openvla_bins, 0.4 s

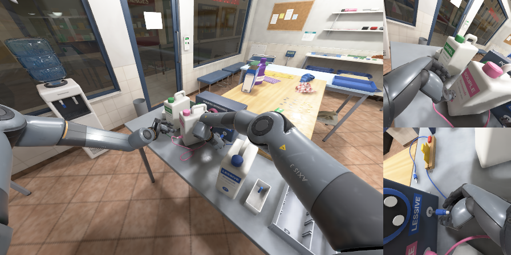R 178 68 789, 33 -15 93, 55 83 -6, 22, tips 18 25 124, 25 64 125, 6 64 125, -13 40 67. L -108 4 719, 75 13 64, 52 48 -71, 34, tips 18 -21 124, 26 -72 124, 6 -72 124, -13 -40 66. Base. Camera 1475, 0 -77 -63

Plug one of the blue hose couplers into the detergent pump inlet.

128 128 128 128 128 128 0 130 143 128 126 112 123 128 116 124 128 128 128 128 128 128 128 128 128 91 128 128 128 128 128 128 128 128 128 128 128 128 128 128 128
